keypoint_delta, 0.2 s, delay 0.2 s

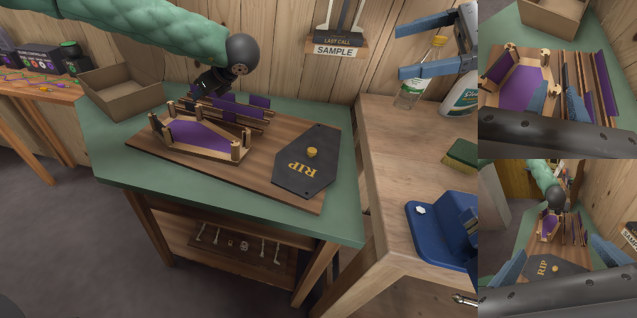R 293 138 422, -84 38 37, 28 -28 92, 110. L -118 329 627, -59 69 43, 59 0 81, 32. Camera 398, 0 69 72, 100 0 0

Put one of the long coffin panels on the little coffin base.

R500500499 L590505562479502480493501471
